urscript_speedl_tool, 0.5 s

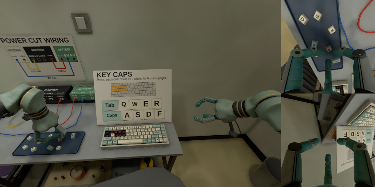R 284 404 382, -44 71 55, -84 -54 2, 56, tips 0 -36 147, 31 18 147, -31 18 146. L -400 494 318, 0 100 0, -35 0 94, 23, tips 0 20 133, 17 -10 133, -17 -9 133. Base. Camera 535, 0 60 80, 100 0 0

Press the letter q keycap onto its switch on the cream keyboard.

speedl(in_tool([0.000, 0.000, 0.000, 0.00, 0.00, 0.00]), a=5) # right
rq_move(155) # right
set_thumb([0.000, 0.000, 0.000]) # right
set_index([0.000, 0.000, 0.000]) # right
set_middle([0.000, 0.000, 0.000]) # right
speedl(in_tool([0.000, 0.000, 0.040, 0.00, 0.00, 0.00]), a=5) # left
rq_move(214) # left
set_thumb([0.000, 0.000, 0.000]) # left
set_index([0.000, 0.000, 0.000]) # left
set_middle([0.000, 0.000, 0.000]) # left
set_base([0.000, 0.000, 0.000])
